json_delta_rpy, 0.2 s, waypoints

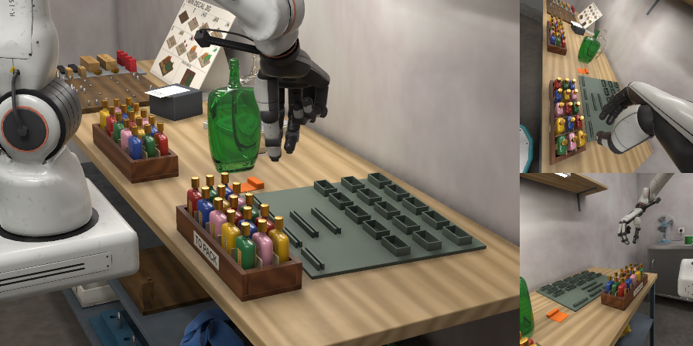R 451 -80 266, 0 0 -100, 69 72 0, 25, tips 21 43 177, 34 90 178, 8 89 178, -14 57 94, -30 56 84. Base. Camera -211 -1328 742, 42 84 -35, 89 -45 0

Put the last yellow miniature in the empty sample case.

{"arm": {"position": {"x": 0.3, "y": 2.7, "z": -4.4}, "rotation": {"roll": 0.0, "pitch": 0.0, "yaw": 0.7}, "grip": 0.19, "thumb": {"thumb_x": 0.1, "thumb_y": -0.1, "thumb_z": -0.7}, "index": {"index_x": 0.0, "index_y": -0.1, "index_z": 0.0}, "middle": {"middle_x": 0.0, "middle_y": -0.1, "middle_z": 0.0}, "ring": {"ring_x": -0.1, "ring_y": 0.0, "ring_z": 0.0}, "little": {"little_x": 0.1, "little_y": 0.1, "little_z": 0.1}}, "base": {"forward": 0.1, "left": 0.1, "turn_left": 0.0}}
